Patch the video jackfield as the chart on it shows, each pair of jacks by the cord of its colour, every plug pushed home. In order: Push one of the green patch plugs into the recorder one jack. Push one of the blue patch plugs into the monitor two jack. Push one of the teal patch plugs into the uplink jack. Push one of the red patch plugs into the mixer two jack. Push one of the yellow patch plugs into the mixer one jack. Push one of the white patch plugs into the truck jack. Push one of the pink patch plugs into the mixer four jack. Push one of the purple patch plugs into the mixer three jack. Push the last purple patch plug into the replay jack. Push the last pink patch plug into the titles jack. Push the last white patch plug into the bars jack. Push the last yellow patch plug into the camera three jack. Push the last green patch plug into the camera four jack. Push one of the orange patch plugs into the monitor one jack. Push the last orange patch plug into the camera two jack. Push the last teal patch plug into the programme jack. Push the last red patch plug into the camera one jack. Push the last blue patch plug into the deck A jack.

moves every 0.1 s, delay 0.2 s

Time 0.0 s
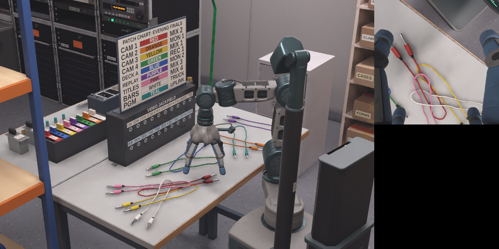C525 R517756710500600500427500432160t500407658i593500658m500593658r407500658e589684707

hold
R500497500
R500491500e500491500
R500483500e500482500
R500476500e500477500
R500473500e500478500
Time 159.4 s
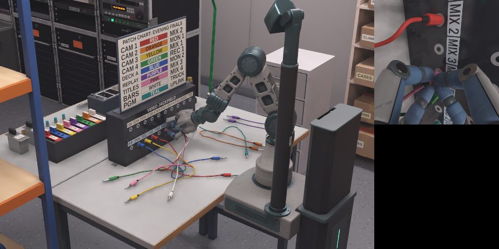C525 R484768806434555552513441579008t500482656i508500652m500509652r482500656e561673754

R493499505
R492499506
R492499506
R492499506
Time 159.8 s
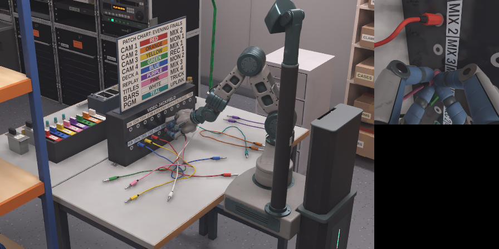C525 R483768807435555552513441580008t500482656i508500652m500509652r482500656e561673755

R491499507
R489499508
R488499510
R499501501500500500500
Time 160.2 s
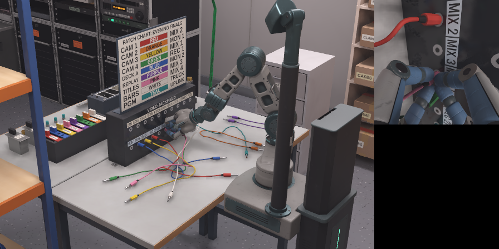C525 R482768807435556551513441580008t500482656i508500652m500509652r482500656e560673755

R499500501501500501500
hold
hold
hold
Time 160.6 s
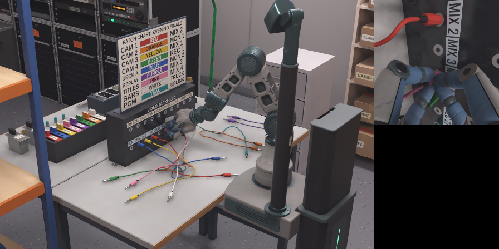C525 R483768807435556551513441580008t500482656i508500652m500509652r482500656e561673755

hold
R500500500500500500500
hold
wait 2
Rt500517491i482500488m500482488r526500484
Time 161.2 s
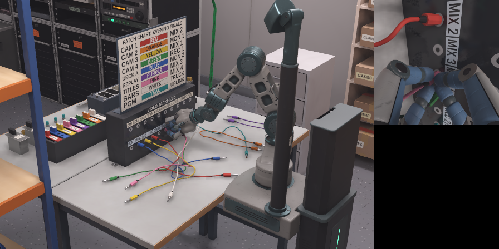C525 R483768807435556551513441580008t500481656i508500652m500509652r482500656e561673755

R499500501t500507497i493500496m500493496r510500495
R499499501501500501500t500499500i501500500m500501500r499500500
R502495499t500499500i502500500m500502500r499500500
R507492495
R515488488i500500499m500500499
R523485482t500498501i509500504m500508504r499500501e531491485
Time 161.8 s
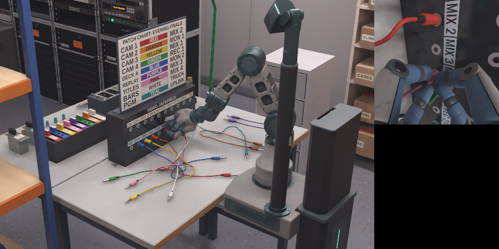C525 R484766806434555552513441579014t500479656i512500653m500512653r480500657e563672754

R532482480t500501500i504500502m500504502r503500499e546491481
R541482482498499498500t500500501i508500504m500508504r499500501e558491480
R546485500496498495500t500501499i500500501m500501500r503500498e558492486
R546491522494497492500t500500501i504500502m500504502r498500501e550495494
